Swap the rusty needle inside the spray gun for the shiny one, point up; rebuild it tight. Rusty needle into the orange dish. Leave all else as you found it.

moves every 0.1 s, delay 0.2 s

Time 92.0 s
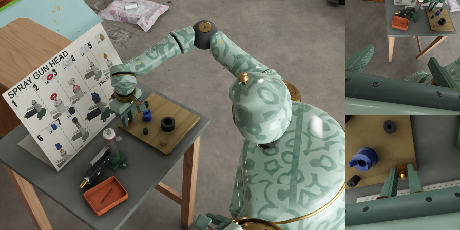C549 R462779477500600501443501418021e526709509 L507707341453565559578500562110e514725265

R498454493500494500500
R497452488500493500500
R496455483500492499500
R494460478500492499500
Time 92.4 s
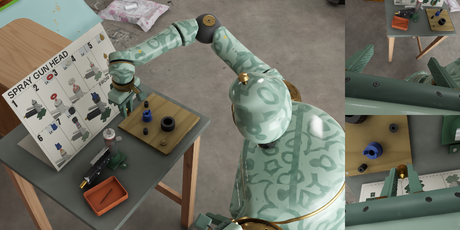C549 R462764476500600500449500414021e527701507 L507707341453565559578500562110e514725265

R492466473500492500500
R491471468500492501500
R490477464500492500500
R489483460500492500500
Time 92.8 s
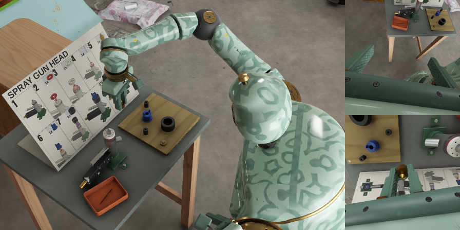C549 R459746466501600500459501409021e524692499 L507707341453565559578500562110e514725265

R489490460500493500500
R490497464500493500500
R493504474500494501500
R496508485500495501500
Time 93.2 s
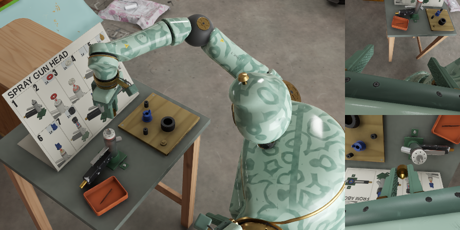C549 R454739449501600501470501405021e517688485 L507707341453565559578500562110e514725265

R499509493500496500500
R500509498
R500507500
hold
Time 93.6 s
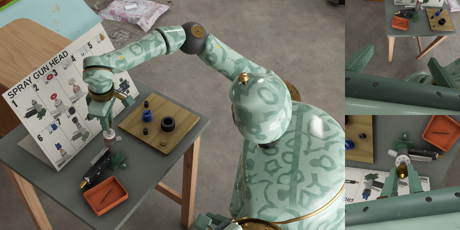C549 R452742442501600501478501402021e514689480 L507707341453565559578500562110e514725265

hold
R501499500
hold
R501500500
R501501500
R500504500
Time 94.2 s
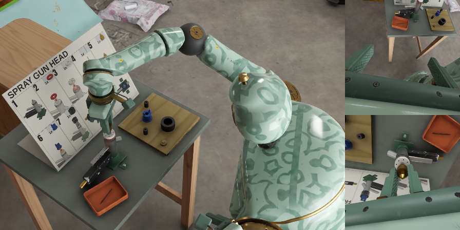C549 R452744441501600501478501402021e513690480 L507707341453565559578500562110e514725265

R500507500
R501507500
R501505500
R501503500
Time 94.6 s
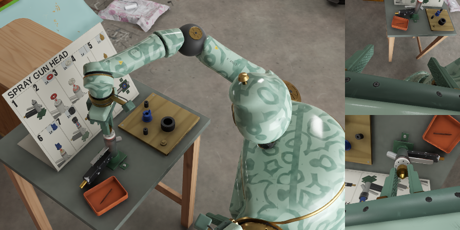C549 R452746441501600501478501402021e513691481 L507707341453565559578500562110e514725265

R500502500
R500501500
hold
hold
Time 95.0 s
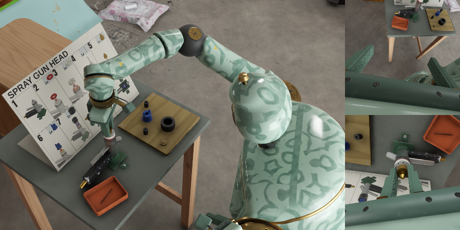C549 R452748442501600501478501402021e513692481 L507707341453565559578500562110e514725265

R501500500
R501501500500504501500
R501501500500523500500
R501501500500543500500
R501501500500553500500
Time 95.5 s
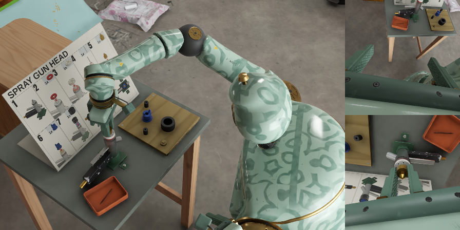C549 R452748442500600501472501404021e513692481 L507707341453565559578500562110e514725265

R501501500500556500500
R501501500500556500500
R501501500500555500500
R501501500500556500500
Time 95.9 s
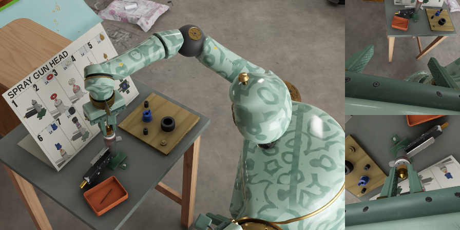C549 R452748442500600501412501452021e512693482 L507707341453565559578500562110e514725265

R501501500500556500500
R501501500500556500500
R501501500500555500500
R501501500500555500500
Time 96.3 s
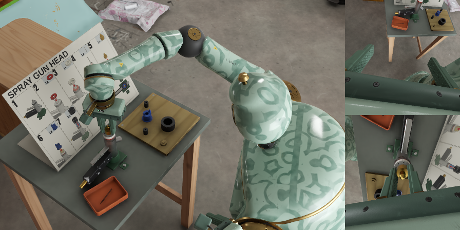C549 R452748441501600501405500532021e512694482 L507707341453565559578500562110e514725265

R501501500500555500500
R501501500500556500500
R501501500500556500500
R501501500500556500500
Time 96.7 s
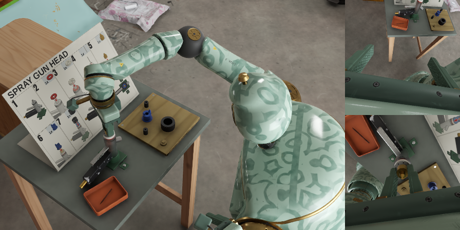C549 R452748442500600500459500591021e512695482 L507707341453565559578500562110e514725265

R501501500500555500500
R501501500500555500500
R501501500500556500500
R501501500500556500500
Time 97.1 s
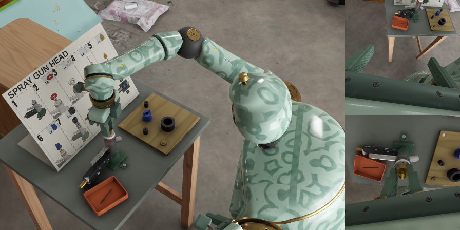C549 R452748442500600500539500592021e512696483 L507707341453565559578500562110e514725265

R501501500500556500500e499499499
R501501500500555500500
R501501500500555500500
R501501500500555500500
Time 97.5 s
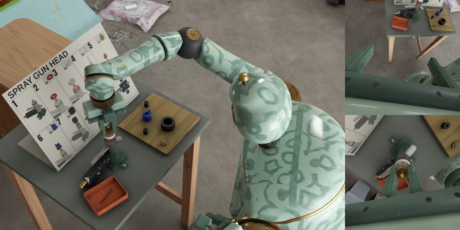C549 R452748442500600501594500533021e512696483 L507707341453565559578500562110e514725265

R500500500500555500500
R500500500500556500500
R500500500500556500500
R500500500500555500500
